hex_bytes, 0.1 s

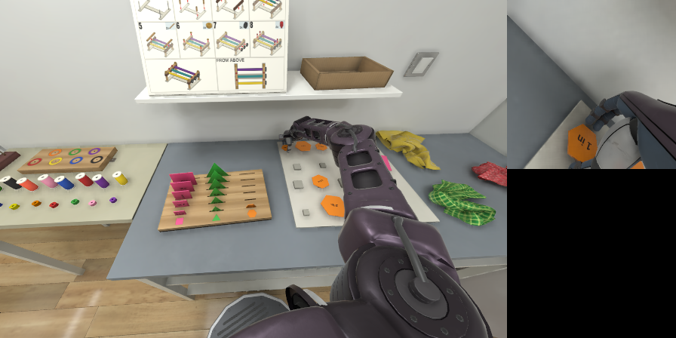R 160 527 641, 0 100 2, -12 -2 99, 47, tips 12 9 104, 20 69 105, 5 70 105, -8 34 56, -18 33 50. Base. Head -28 47. Camera 556, 0 73 68, 100 0 0

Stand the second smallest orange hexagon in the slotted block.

8067FF81080080080069A800800800800800800800800800800800800800800800800800800800800
